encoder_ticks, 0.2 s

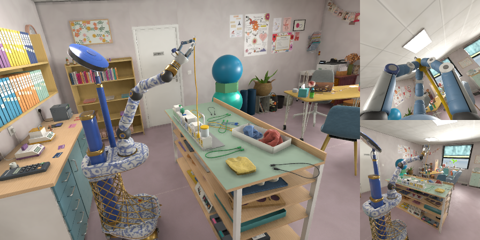R joints 9 22 -51 57 -28 -51 -127, 576 -275 1668, 71 0 71, 66 -36 -66, 10, tips 0 -10 144, 14 2 146, -14 6 147. Torso joints 498. Base. Camera 190 -1454 1660, 21 91 -36, 96 -25 -8
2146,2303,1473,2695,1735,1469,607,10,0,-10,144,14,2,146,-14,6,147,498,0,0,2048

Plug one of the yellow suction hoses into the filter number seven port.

2057,2232,1486,2805,1746,1481,559,0,1,-9,144,4,2,142,-1,2,141,498,0,0,2048
